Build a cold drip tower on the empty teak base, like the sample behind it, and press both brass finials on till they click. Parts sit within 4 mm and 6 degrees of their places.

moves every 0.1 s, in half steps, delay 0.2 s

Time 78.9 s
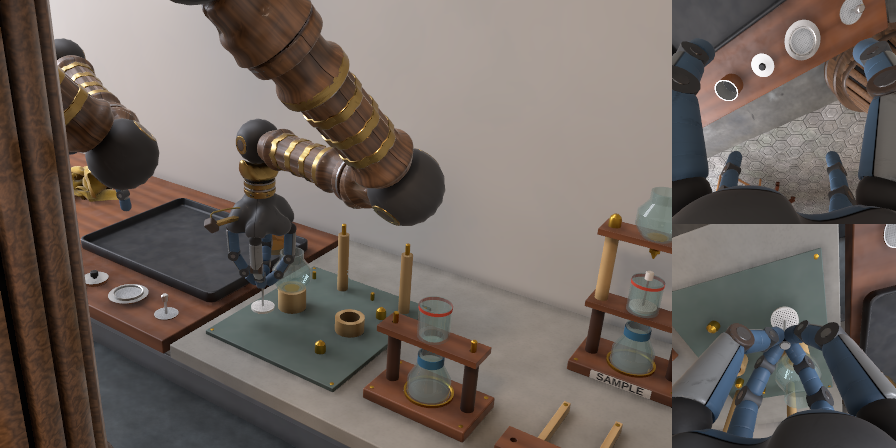C524 R467669579500600501508499600008t500488678i514500678m500515678r486500678e526589493 L366644616500600500594500466195t500610679i610500679m500390679r390500679e416590526

R578450442497494501500e561470438
R579452440497492501500e558466434
R579452440498492499500e555462435
R577452441498492499500
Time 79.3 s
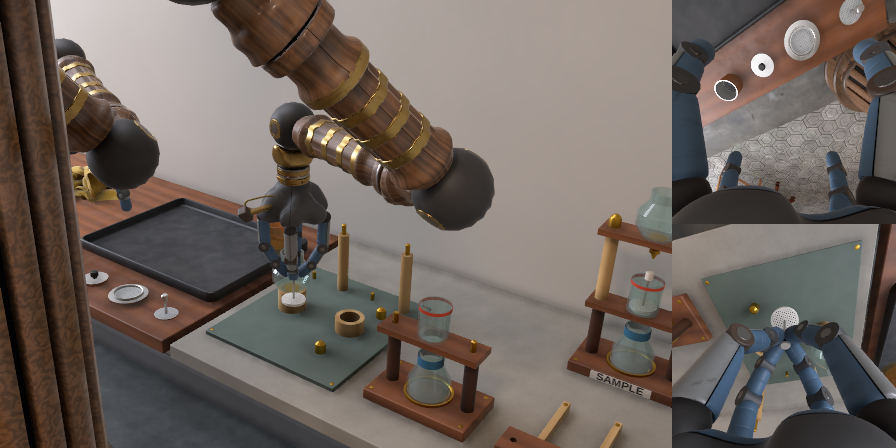C524 R482659569500600501503499600008t500488678i514500678m500515678r486500678e537585482 L366644615500600500594500466195t500610679i610500679m500390679r390500679e416590526

R577452441498492499500
R579452440498492499500
R579452440497492501500
R578452442497492501500
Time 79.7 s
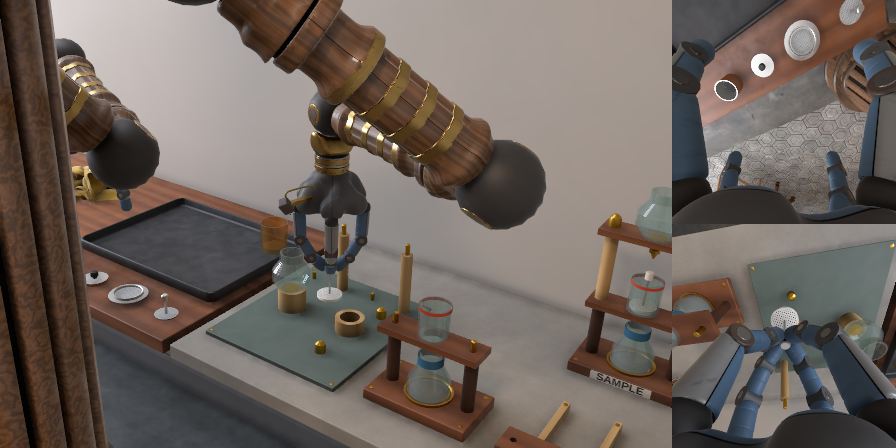C524 R502648554500600502496498600008t500488678i514500678m500515678r486500678e550574461 L366644615500600500594500466195t500610679i610500679m500390679r390500679e416590526

R578452442498492499500e534444432
R578452442498494499500
R577452441498494499500
R577454441498494499500
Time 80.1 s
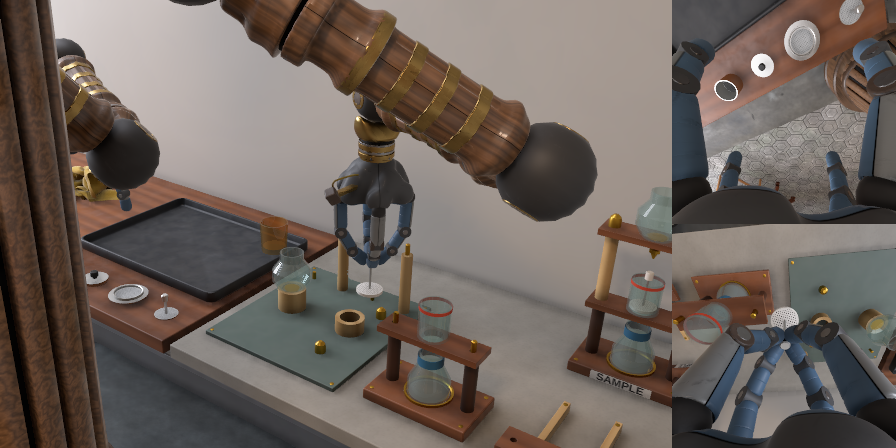C524 R520638541500600501490499600008t500488678i514500678m500515678r486500678e557562443 L366644615500600500594500466195t500610679i610500679m500390679r390500679e416590526

R577458441498494499500
R570472447498494499500
R556486456498494499500i485499492r515499491
R535504472
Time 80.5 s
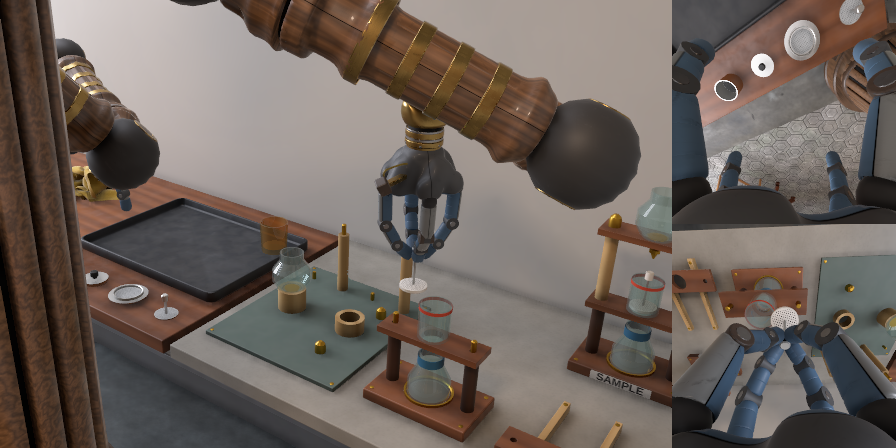C524 R537629528500600501486499599008t500488678i514500678m500515678r486500678e559552426 L366644615500600500594500466195t500610679i610500679m500390679r390500679e416590526

R515518487500498500500
R504514495
R498504499
hold
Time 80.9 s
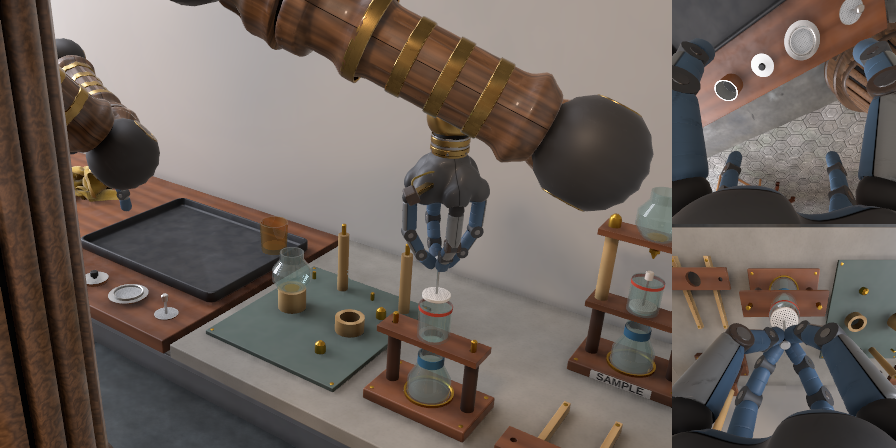C524 R542632524500600500484500599008t500488678i514500678m500515678r486500678e558551422 L366644615500600500594500466195t500610679i610500679m500390679r390500679e416590526

R496498498
Rt500511494i488499493m500485492r513499493
R498502499t500509495i491499495m500488494r509499495
R498506499t500507496i494499496m500491495r507499496
R496508498t500506497i495499497m500493496r505499497
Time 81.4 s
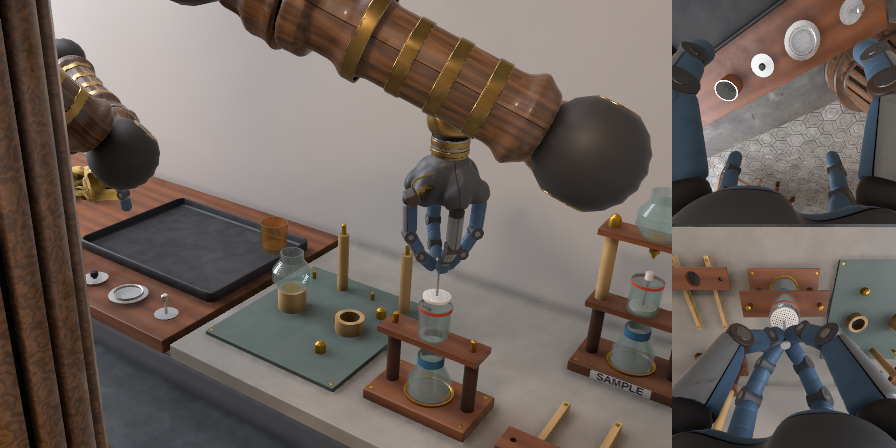C524 R542632525500600500484500599008t500488678i514500678m500515678r486500678e558551422 L366644615500600500594500466195t500610679i610500679m500390679r390500679e416590526

R496508498t500505497i496499498m500494497r504499498
R496510500i497500498m500495497r503499498
R498514499t500504498i498500499r502499499
R498520499m500496498e501502507
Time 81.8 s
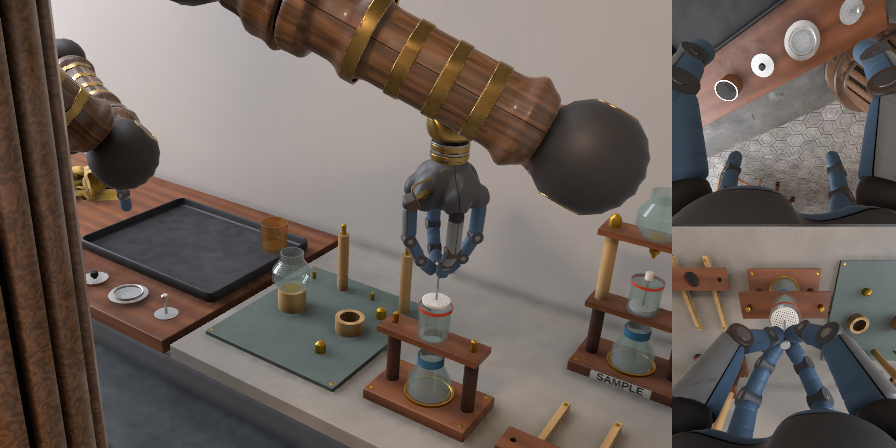C524 R542634525500600500484500599009t500487679i515500678m500516679r485500678e558552422 L366644615500600500594500466195t500610679i610500679m500390679r390500679e416590526

R496524498e498506508
R496528498t500504498r502499499
R498532499m500496498
R498530499i498500499
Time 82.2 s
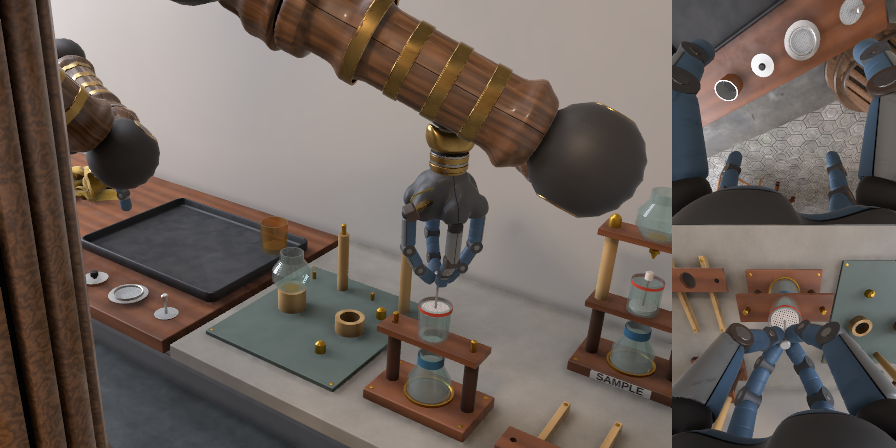C524 R542639525500600500483500599010t500487679i515500678m500516679r485500679e557554422 L366644615500600500594500466195t500610679i610500679m500390679r390500679e416590526

R496526498t500503498
R496520498
R496516498r501500499
R498510499m500497498
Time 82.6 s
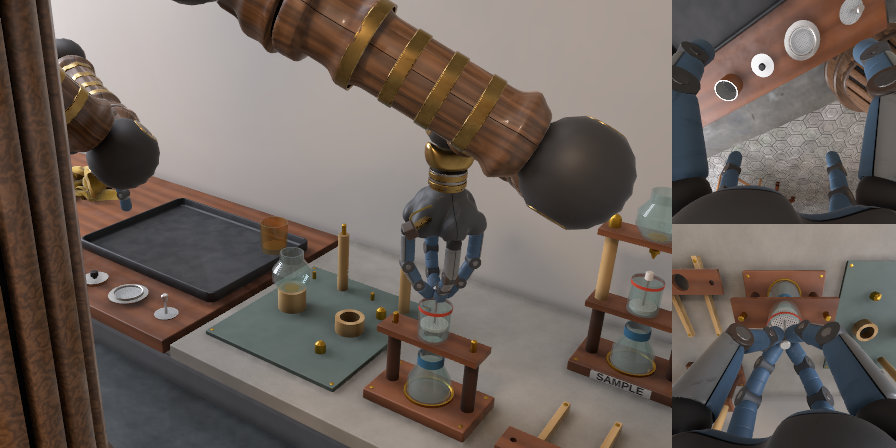C524 R542646525500600500484500599010t500487679i515500678m500516679r485500679e556557423 L366644615500600500594500466195t500610679i610500679m500390679r390500679e416590526

R499506497
hold
hold
hold
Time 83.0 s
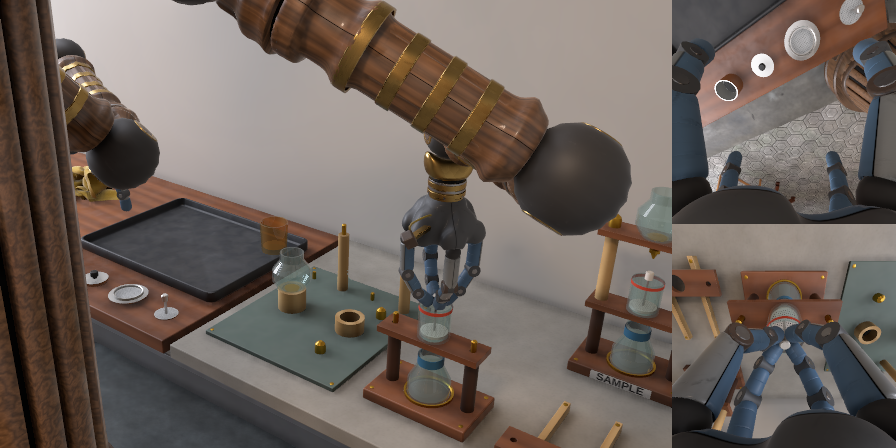C524 R542649525500600500483500599010t500487679i515500678m500517679r485500678e555558423 L366644615500600500594500466195t500610679i610500679m500390679r390500679e416590526

Rt500502500i499500500m500498500r501500500
Rt500499500i500499500m500499500r500499500
Ri501500500m500501500r499500500
Rt500498500i502500500m500502500r498500500
Rt500498500i503500500m500503500r497500500
Rt500497500i503500500m500503500r496500500
Rt500491500i509500500m500508500r491500500
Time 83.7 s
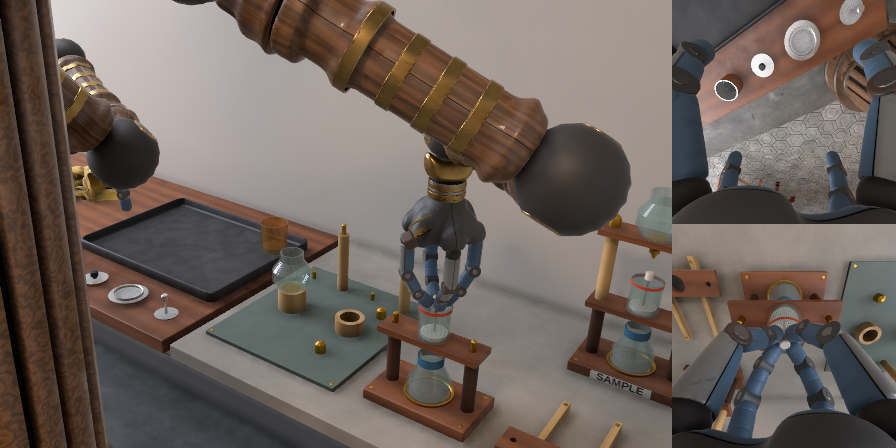C524 R542649525500600500484500599013t500485679i517500679m500518679r483500679e555558423 L366644615500600500594500466195t500610679i610500679m500390679r390500679e416590526

Rt500486500i513500500m500513500r487500500
Rt500481500i518500500m500518500r483500500
Rt500477500i517500501m500521501r480500501
Rt500479500i515500501m500520501r483500501
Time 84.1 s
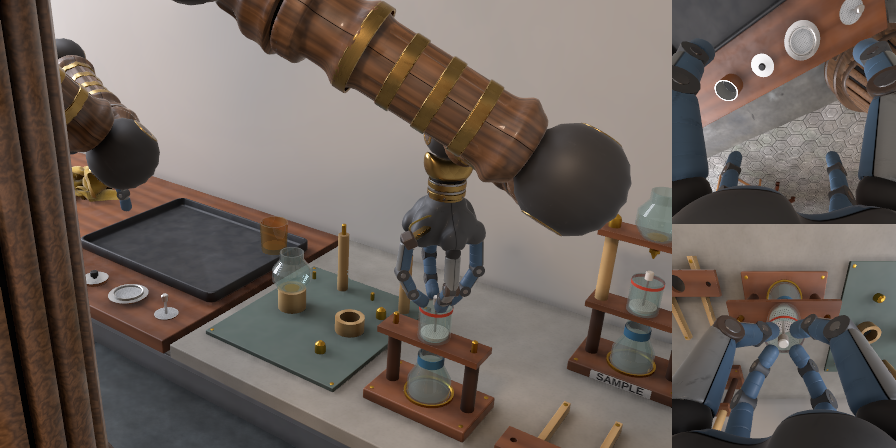C524 R542649525500600500484500599034t500474678i528500678m500527678r473500678e555558423 L366644615500600500594500466195t500610679i610500679m500390679r390500679e416590526

Rt500493500i507500500m500514500r493500500
Rt500502500i502500500m500501500r499500500
Rt500505501i499500500m500495500r502500500
hold
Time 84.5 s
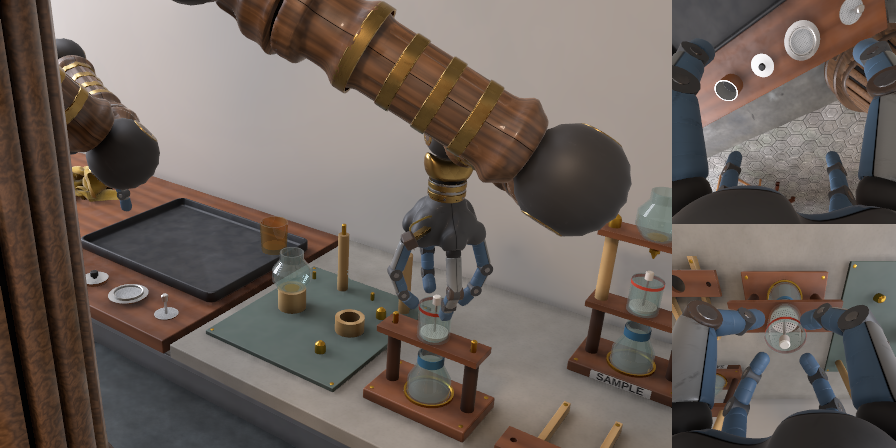C524 R542649525500600500484500599069t500457678i541500679m500546678r458500679e555558423 L366644615500600500594500466195t500610679i610500679m500390679r390500679e416590526

hold
Rr501500500
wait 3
R496488500
R496472500
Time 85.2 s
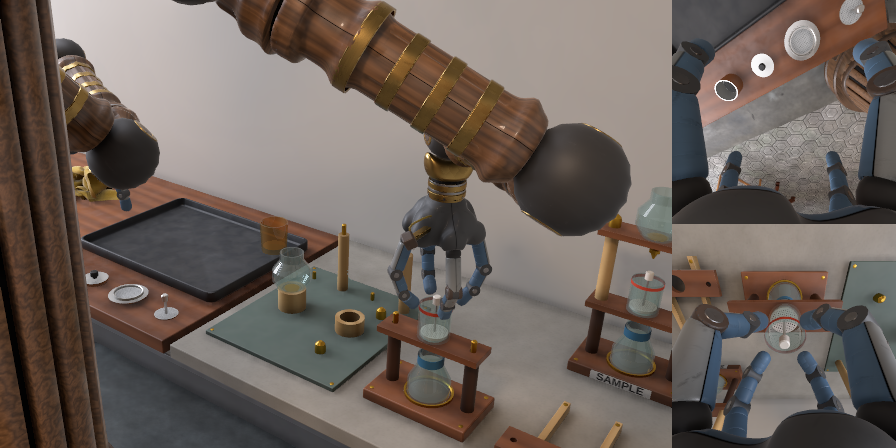C524 R542649525500600500484500599060t500460679i540500679m500540679r460500679e555558423 L366644615500600500594500466195t500610679i610500679m500390679r390500679e416590526

R496460514
R495454539
R492462567
R490480591
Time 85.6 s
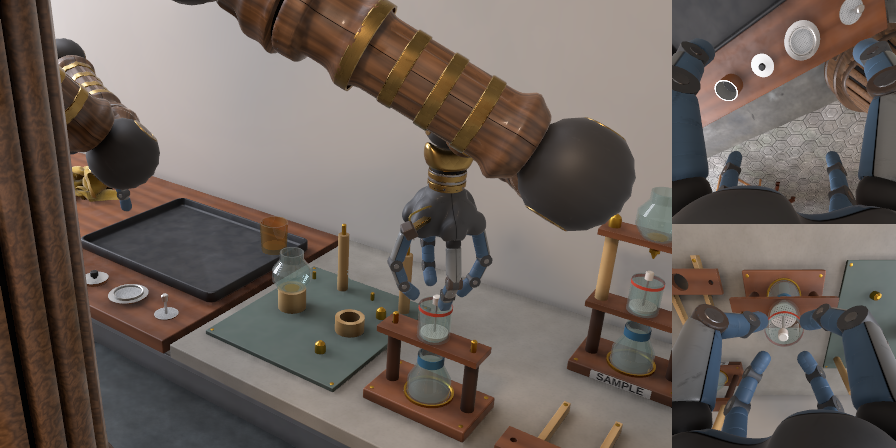C524 R542643527500600501484499599060t500460679i540500679m500540679r460500679e557556426 L366644615500600500594500466195t500610679i610500679m500390679r390500679e416590526

R489494603e516504612
R489504608
R488510605
R488512605
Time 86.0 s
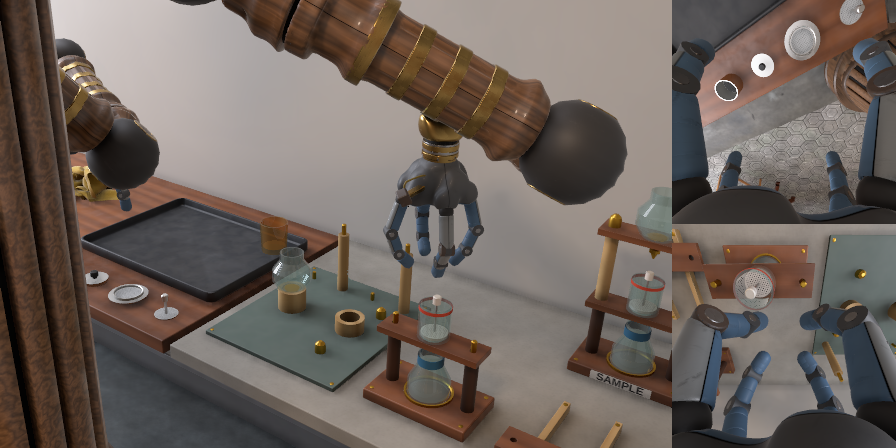C524 R541639545500600500484500599060t500460679i540500679m500540679r460500679e560557443 L366644616500600500594500466195t500610679i610500679m500390679r390500679e416590526

R488514605
R490514606e483500609
R490516604e480496608
R491520602e470500605
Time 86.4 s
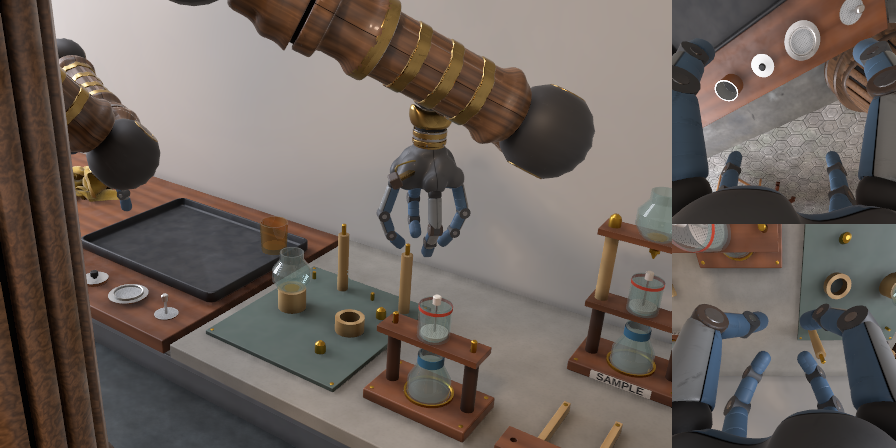C524 R539642569499600499484501599060t500460679i540500679m500540679r460500679e559559467 L366644615500600500594500466195t500610679i610500679m500390679r390500679e416590526

R490524595e465504596
R492528578e465504583
R495532553
R497532525
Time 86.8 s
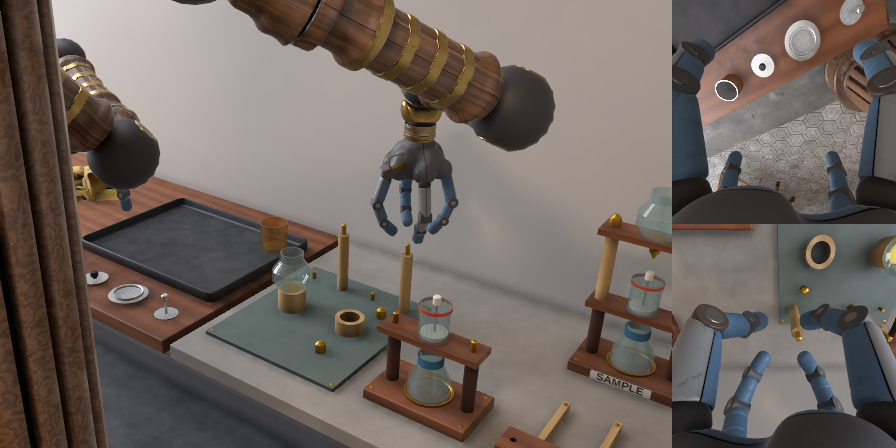C524 R537648594499600499484501599060t500460679i540500679m500540679r460500679e551559494 L366644616500600500594500466195t500610679i610500679m500390679r390500679e416590526

R499524506
hold
hold
hold
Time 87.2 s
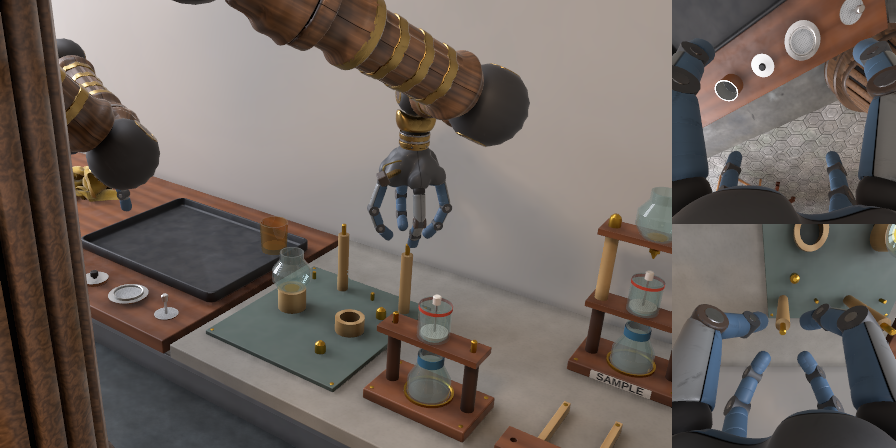C524 R536654600500600500483500599060t500460679i540500679m500540679r460500679e548561498 L366644615500600500594500466195t500610679i610500679m500390679r390500679e416590525

hold
R496518498t500506500i495500500m500495500r505500500
R496538498t500512500i489500500m500489500r510500500
R498554499t500513500i488500500m500488500r511500500
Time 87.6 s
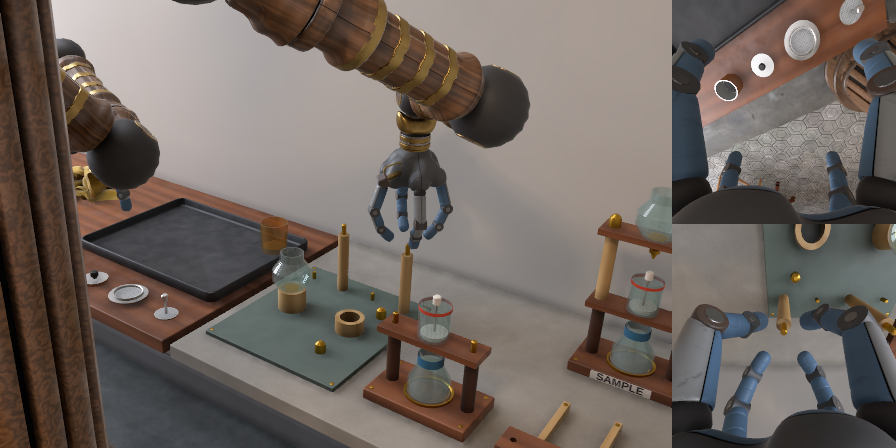C524 R537654600500600500484500599060t500460679i540500679m500540679r460500679e548561498 L366644615500600500594500466195t500610679i610500679m500390679r390500679e416590526

R498558499t500513500i488500500m500488500r512500500
R496550498t500513500i487500500m500488500r512500500e481516517
R496534498t500509500i487500500m500488500r512500500
R498514499501500498500t500506500i494500500m500494500r508500500
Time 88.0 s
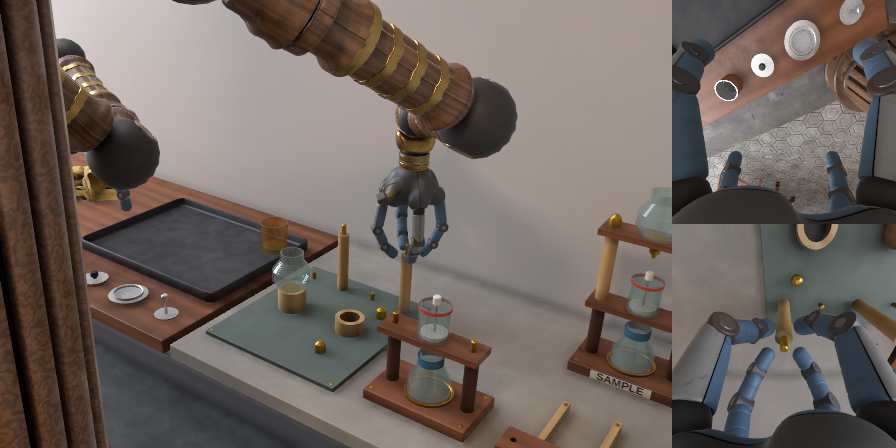C524 R537667600500600500484500599032t500475679i527500679m500527679r472500679e544566500 L366644615500600500594500466195t500610679i610500679m500390679r390500679e416590526

R497502496t500501499i494500499m500499499r506500499
Rt500506496i492500495m500491495r507500496
Rt500515491i479500487m500478487r520500488
Rt500523486i468500478m500467479r530500479
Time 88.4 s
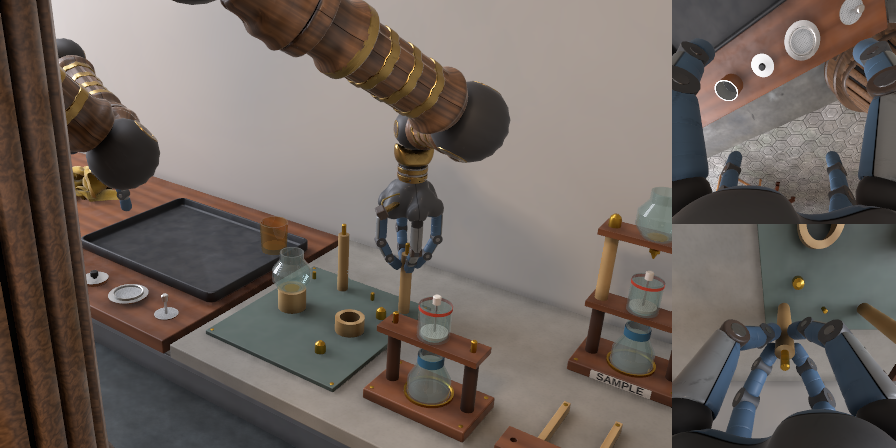C524 R537670599500600500484500599021t500481680i520500680m500522680r480500680e543567500 L366644615500600500594500466195t500610679i610500679m500390679r390500679e416590525

Rt500525485i465500476m500464476r534500476
R498494499
R498480499m499464476
R496462498
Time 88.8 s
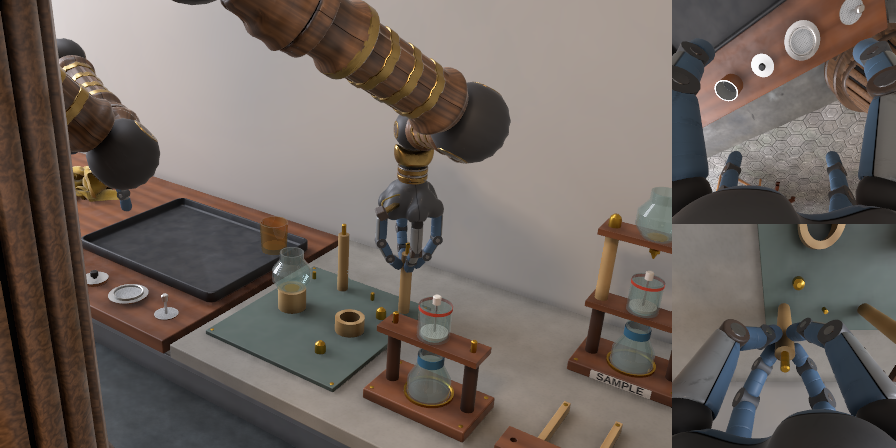C524 R537670599500600500484500599017t500484678i518500678m500520679r481500678e543567500 L366644616500600500594500466195t500610679i610500679m500390679r390500679e416590526

R498440495r533501477
R500424487
R504416469e535466472
R512414448e541466455
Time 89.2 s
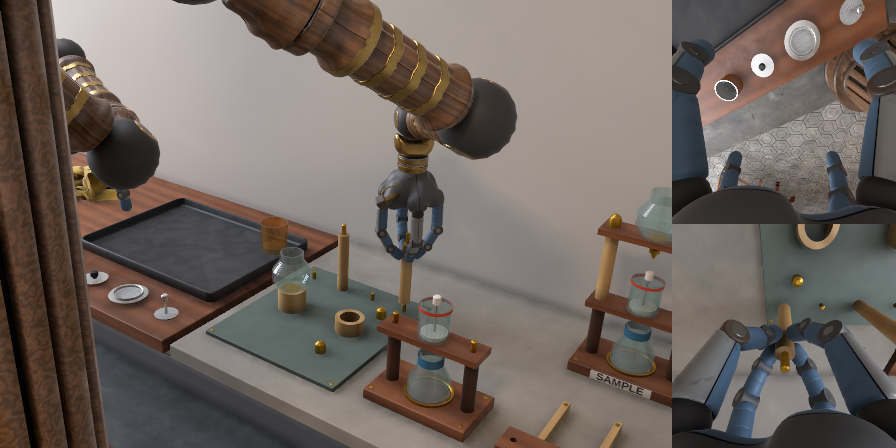C524 R537663599501600500484500599017t500484678i517500678m500520679r481500678e546565498 L366644616500600500594500466195t500610679i610500679m500390679r390500679e416590526

R516422428e541472437
R518432416
R519444409
R521452406
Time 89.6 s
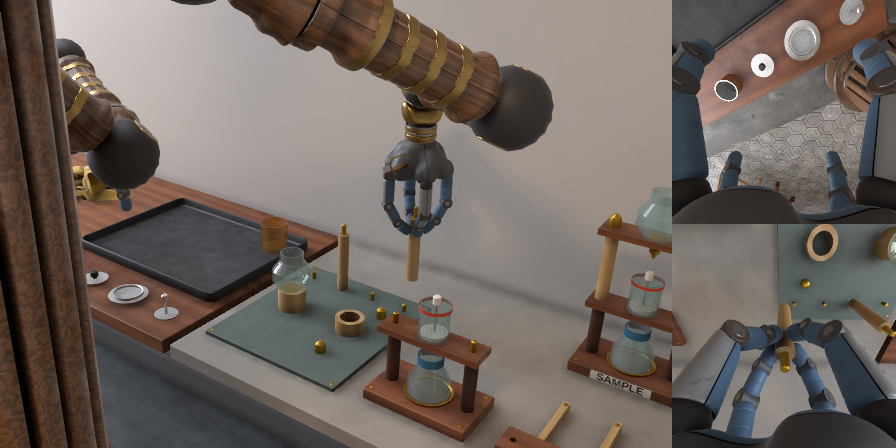C524 R539645589501600501484499599017t500484678i517500678m500520679r481500678e555558486 L366644615500600500594500466195t500610679i610500679m500390679r390500679e416590526

R522458402e523482414
R520460401e520480412
R521460399e515480412
R523460400e510480409
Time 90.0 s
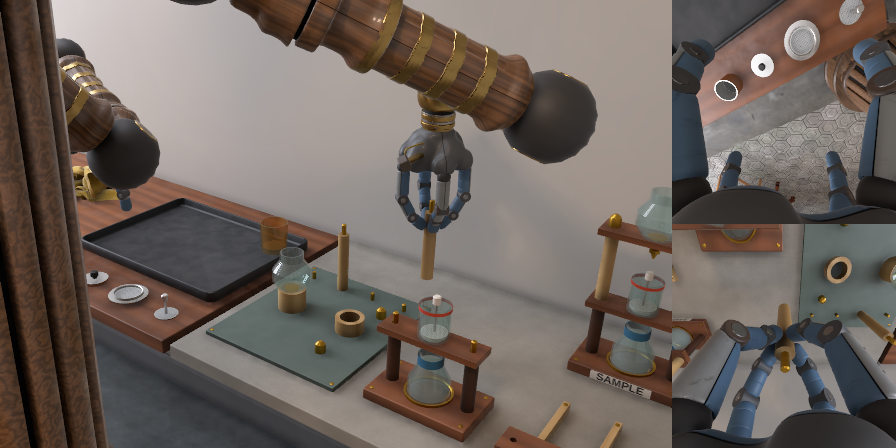C524 R544634569501600501484499599017t500484678i517500678m500520679r481500678e561555465 L366644615500600500594500466195t500610679i610500679m500390679r390500679e416590526

R523458400e504478407
R521458399e500474411
R521462399e495474409
R523468400e489476406
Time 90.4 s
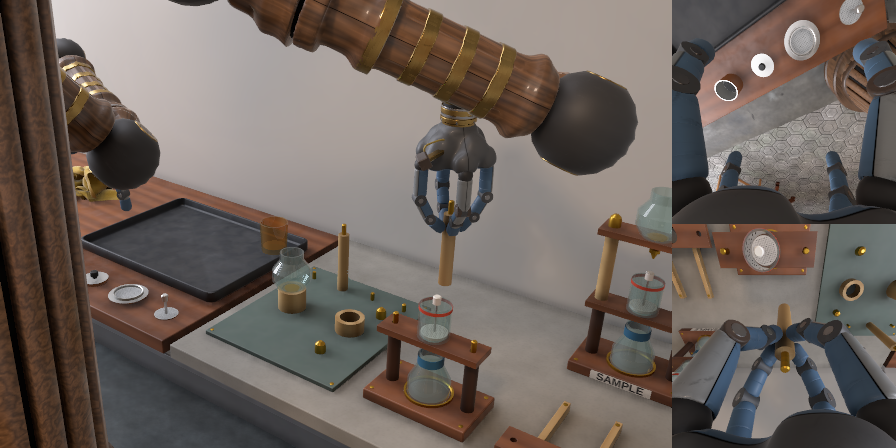C524 R549625547501600501484499599017t500484678i517500678m500520679r481500678e563550443 L366644615500600500594500466195t500610679i610500679m500390679r390500679e416590526

R523484400e482482407
R521504404
R515530427
R508550455
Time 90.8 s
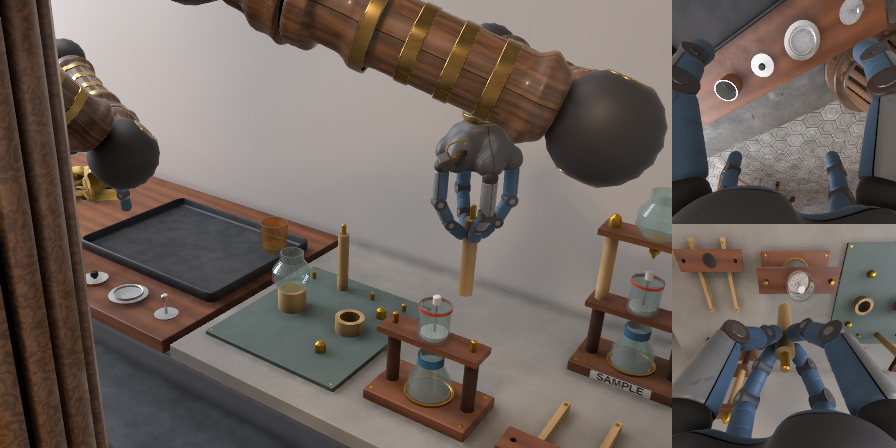C524 R555619525501600501484499599017t500484678i517500678m500520679r481500678e560545420 L366644615500600500594500466195t500610679i610500679m500390679r390500679e416590526

R502550481i467501477m499464475r534501476
R500536496
R498518499
hold
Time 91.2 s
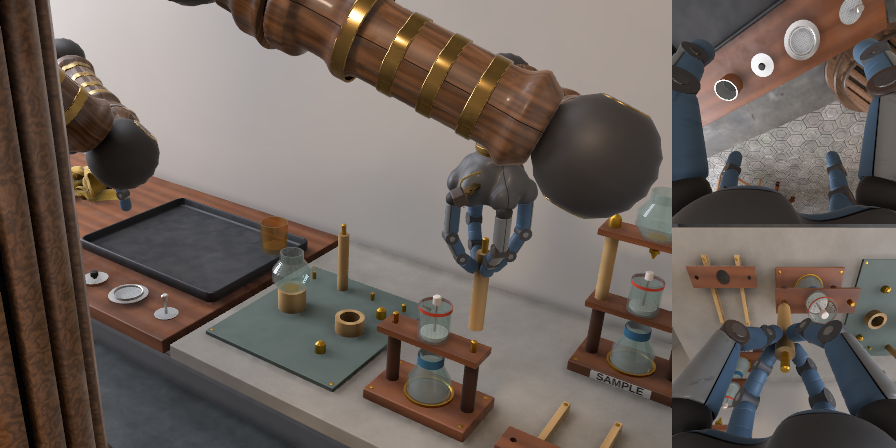C524 R557629514500600500484500599017t500484678i517500678m500520679r481500678e555549410 L366644615500600500594500466195t500610679i610500679m500390679r390500679e416590526

hold
hold
hold
R496502500
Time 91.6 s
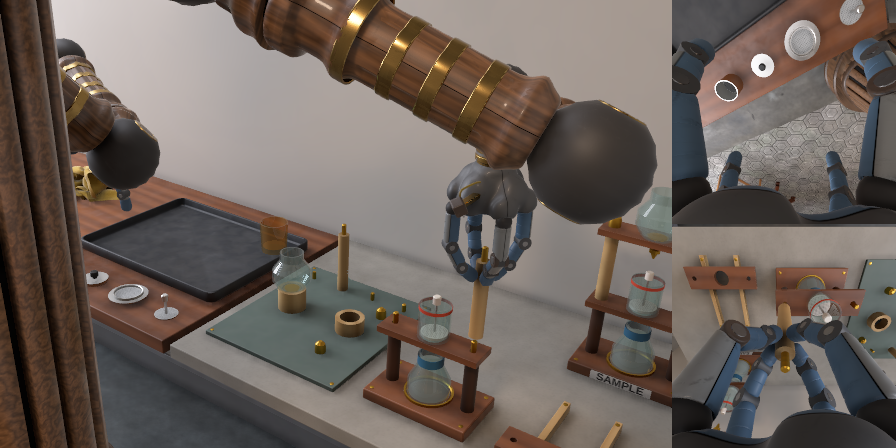C524 R557631514500600500484500599017t500484678i517500678m500520679r481500678e554549410 L366644615500600500594500466195t500610679i610500679m500390679r390500679e416590526

R495506502
R496508500
R496508498
R496508498
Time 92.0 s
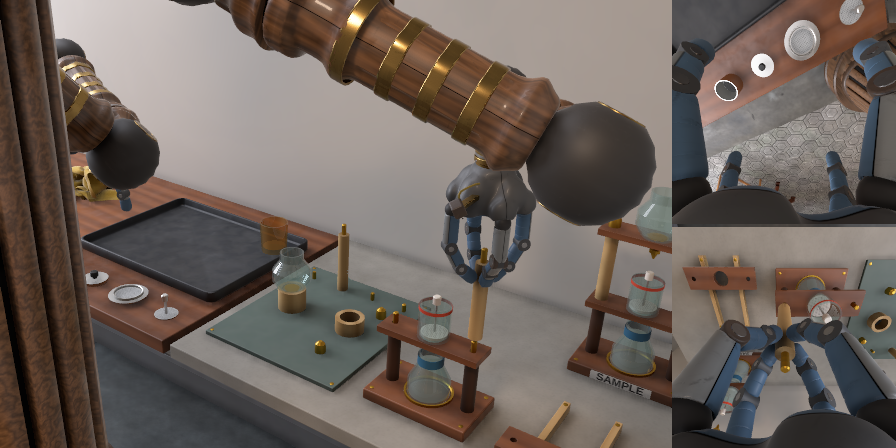C524 R557632514500600500484500599017t500484678i517500678m500520679r481500678e554550410 L366644615500600500594500466195t500610679i610500679m500390679r390500679e416590526

R498508499
R498508499
R496508498
R496508498
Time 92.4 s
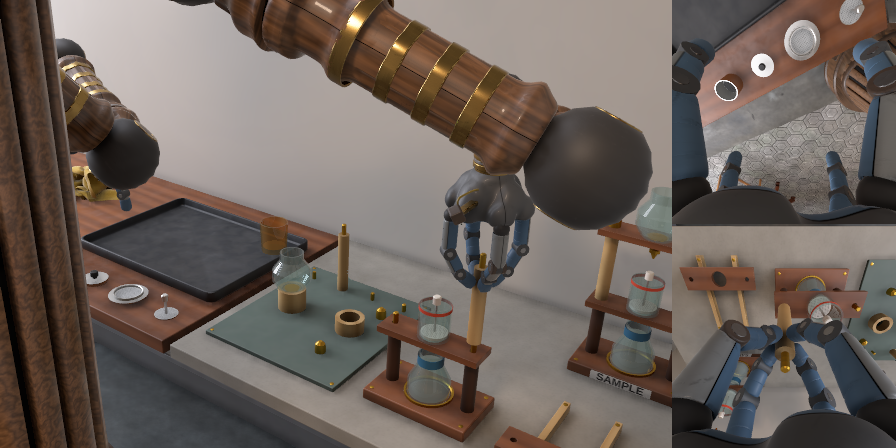C524 R557634514500600500484500599017t500484678i517500678m500520679r481500678e554551410 L366644615500600500594500466195t500610679i610500679m500390679r390500679e416590526

R499510497t500523485i467500477r534502476
R496510498
R496508498
R496508498
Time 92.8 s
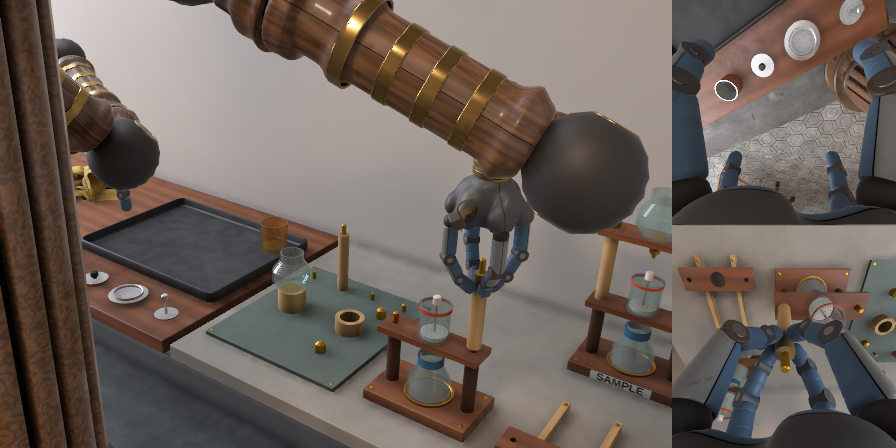C524 R557637514500600500484500599017t500484678i517500678m500520679r481500678e553553410 L366644615500600500594500466195t500610679i610500679m500390679r390500679e416590526

hold
R498500499
hold
hold
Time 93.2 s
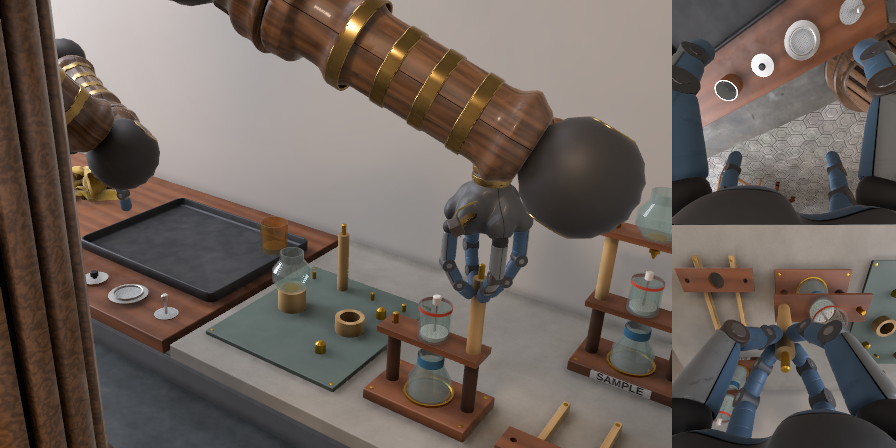C524 R557638514500600500484500599017t500484678i517500678m500520679r481500678e553553410 L366644615500600500594500466195t500610679i610500679m500390679r390500679e416590526

Rt500521487i470500480m499467478r531502478
Rt500510495i486500492m500484492r515501492
Rt500499500i500500501m500500501r500500501
Rt500499500i501500500m500501500r499500500
Rt500498500i501500500m500501500r498500500
Rt500498499i502500499m500502499r498500499
Rt500497499i503500499m500503499r497500499
Rt500489500i511500500m500510499r490500500
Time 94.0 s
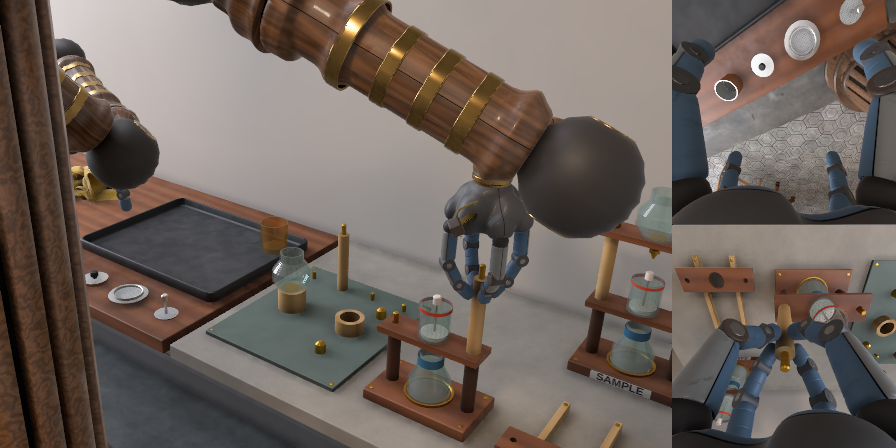C524 R557639514500600500484500599022t500481679i520500679m500523680r479500679e553553410 L366644615500600500594500466195t500610679i610500679m500390679r390500679e416590526

Rt500485501i515500500m500514500r485500500
Rt500483501i517500501m500516501r484500501
Rm500510500
hold
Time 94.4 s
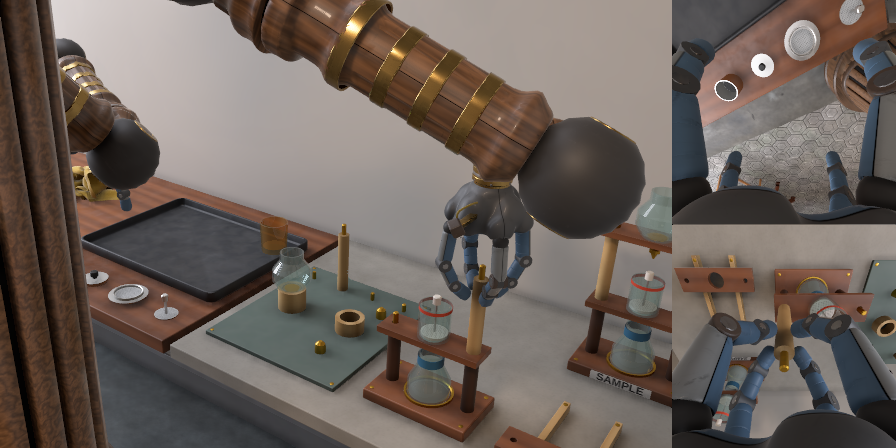C524 R557639514500600500484500599039t500472679i528500678m500530678r471500678e553553411 L366644615500600500594500466195t500610679i610500679m500390679r390500679e416590526

Rt500498500
hold
hold
hold
hold
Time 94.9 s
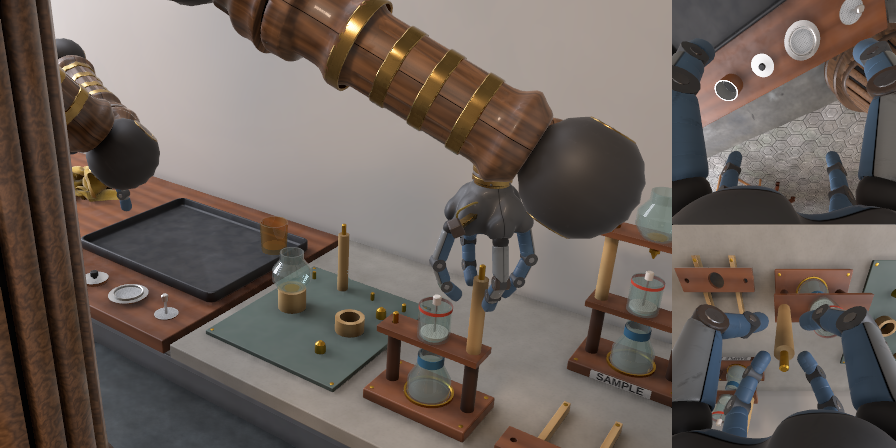C524 R557639514500600500484500599060t500461679i540500679m500540678r460500679e553553411 L366644615500600500594500466195t500610679i610500679m500390679r390500679e416590526

R496486498
R496470500
R494448504
R491430509e521466512
R484424528
